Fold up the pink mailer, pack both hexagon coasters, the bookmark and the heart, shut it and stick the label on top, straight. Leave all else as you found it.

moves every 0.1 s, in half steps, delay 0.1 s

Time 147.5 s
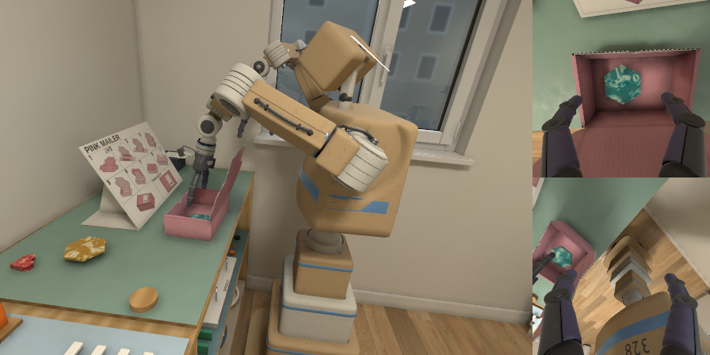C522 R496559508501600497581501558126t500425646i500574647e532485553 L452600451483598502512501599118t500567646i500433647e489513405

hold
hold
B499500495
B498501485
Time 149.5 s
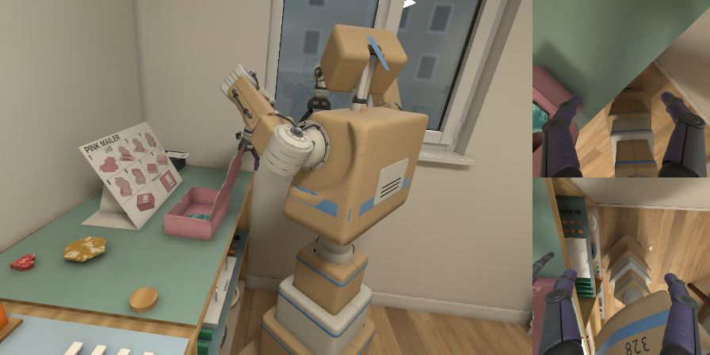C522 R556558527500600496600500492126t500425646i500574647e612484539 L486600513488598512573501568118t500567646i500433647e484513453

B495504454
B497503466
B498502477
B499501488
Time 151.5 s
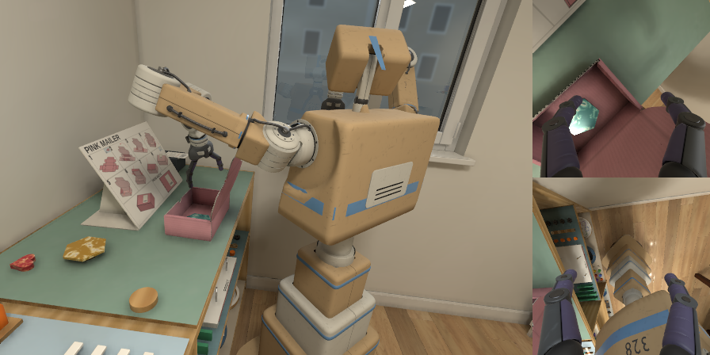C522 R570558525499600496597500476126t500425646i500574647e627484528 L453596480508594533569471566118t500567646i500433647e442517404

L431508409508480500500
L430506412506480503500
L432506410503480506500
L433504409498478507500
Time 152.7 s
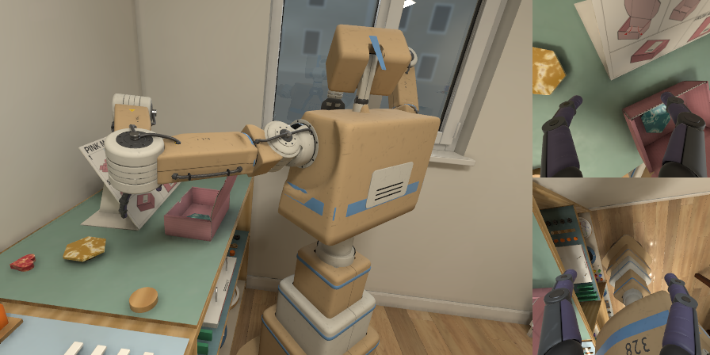C522 R570558525499600496597500476126t500425646i500574647e627485528 L415600430484593534541476588118t500567646i500433647e449542361

L464498452491486508500
L460500447491484508500
L456500443488482508500
L444506429484476509500
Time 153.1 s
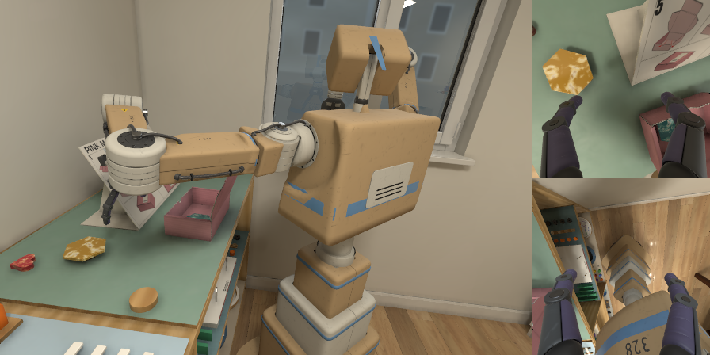C522 R570558525499600496597500476126t500425646i500574647e627484528 L407600420476593526533482593118t500567646i500433647e450541359

L439514421481472509500
L434520416480470510500
L444522424481472509500
L468514453487482506500
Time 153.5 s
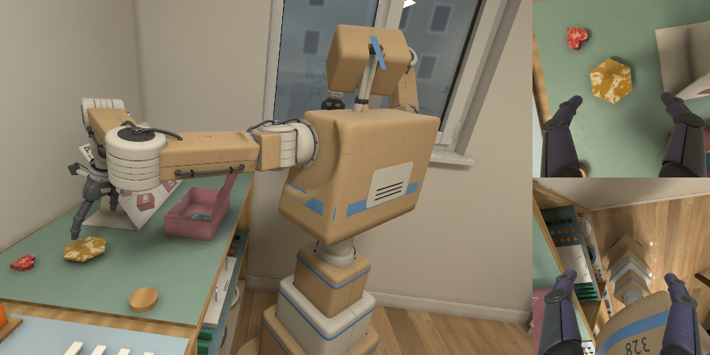C522 R570558525499600496597500476126t500425646i500574647e627484528 L394604404468594509516496599118t500567646i500433647e450539358

hold
hold
hold
hold
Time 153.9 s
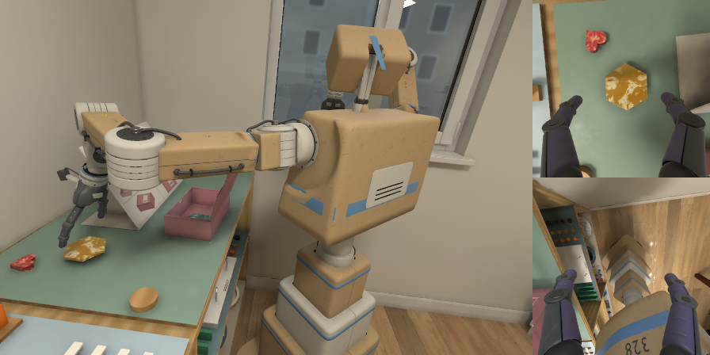C522 R570558525499600496597500476126t500425646i500574647e627485528 L391605400466594504510500599118t500567646i500433647e450540359

L495522510
L489544515
L489552515
L492544510
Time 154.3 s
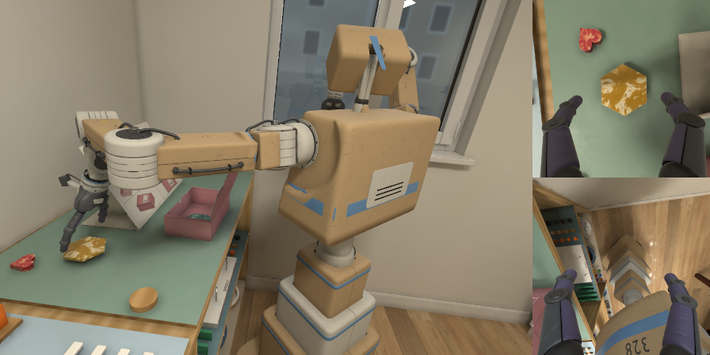C522 R570558525499600496597500476126t500425646i500574647e627485528 L389611402466594503510500599118t500567646i500433647e449540361

L496536504
L496532501
L497530500
L497528500
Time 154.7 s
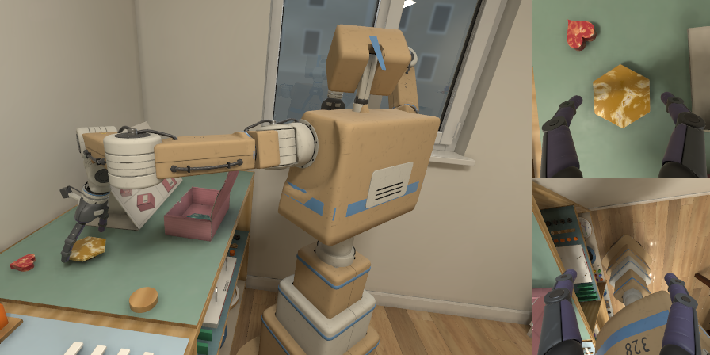C522 R570558525499600496597500476126t500425646i500574647e627485528 L388619403466594503510500599118t500567646i500433647e448542363

L500518500
hold
hold
hold
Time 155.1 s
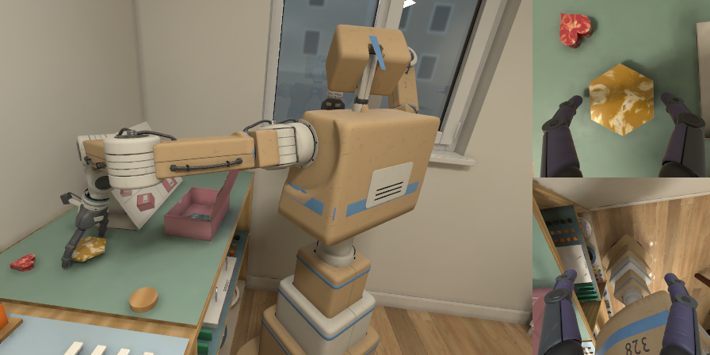C522 R570558525499600496597500476126t500425646i500574647e627485528 L387623403466594504510500599118t500567646i500433647e447543363

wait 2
L503494503
L504494504
hold
L504496502
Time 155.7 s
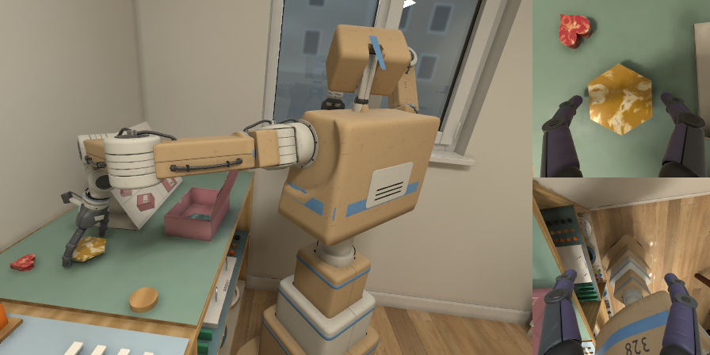C522 R570558525499600496597500476126t500425646i500574647e627485528 L387623403466594504510500599118t500567646i500433647e447543364

hold
hold
Lt500493500i500505500
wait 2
Li500504500
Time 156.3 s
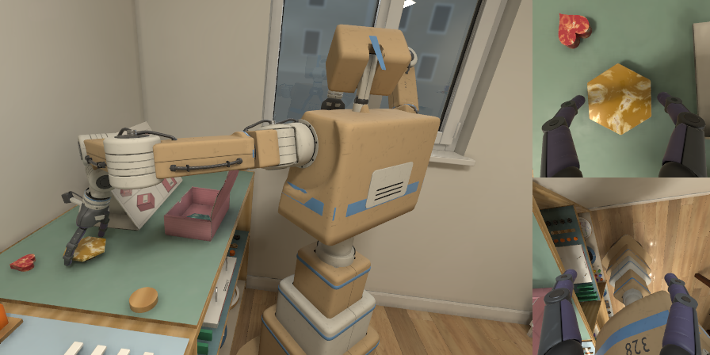C522 R570558525499600496597500476126t500425646i500574647e627485528 L388623403466594504510500599106t500561646i500438647e447543364

Li500504500
Lt500499500i500504500
Lt500497500i500504500
Lt500497500i500504500
Lt500497500i500504500
Lt500497500i500505500
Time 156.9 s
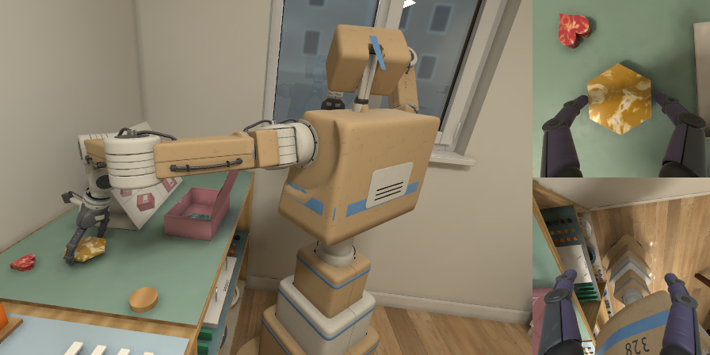C522 R570558525499600496597500476126t500425646i500574647e627485528 L388623403466594504510500599098t500558646i500443647e447543364

Lt500497500i500505500
Lt500497500i500505500
Lt500499500i500499500
Lt500497501i500507501
Lt500491501i500516500
Lt500486500i500523499
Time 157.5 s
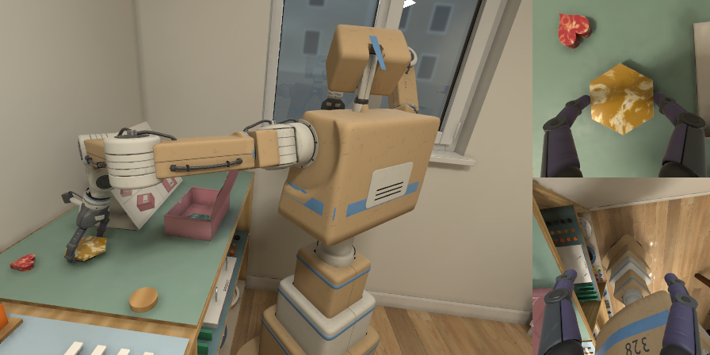C522 R570558525499600496597500476126t500425646i500574647e627485528 L388623403466594504510500599092t500555646i500447647e447543364

hold
Lt500484500i500522499
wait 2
L503476500
L504454502
L512432508501502499500
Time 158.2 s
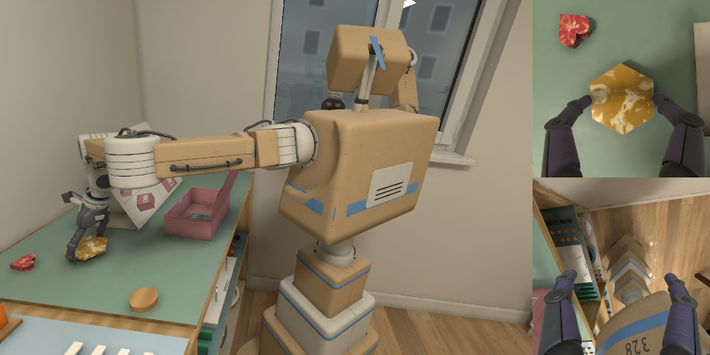C522 R570558525499600496597500476126t500425646i500574647e627485528 L388622403466594504510500599088t500554646i500449647e447542364

L520426517502504496500
L526446522503506494500
L526474525505506493500
L524492524503504492500
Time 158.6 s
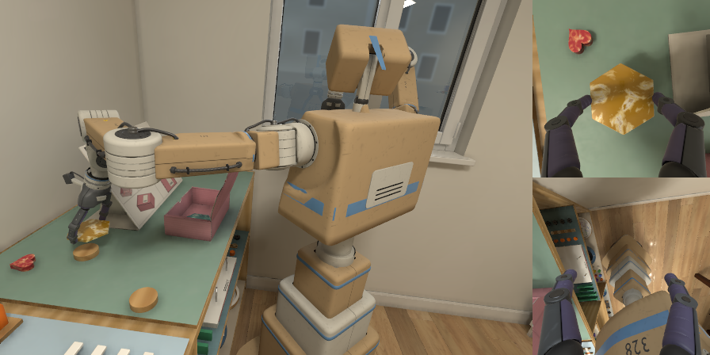C522 R570558525499600496597500476126t500425646i500574647e627484528 L391609406468594506513498599088t500554646i500449647e447541363

L526494522503504492500
L526494522505506493500
L527492524505506493500
L529492525503506494500e494498508
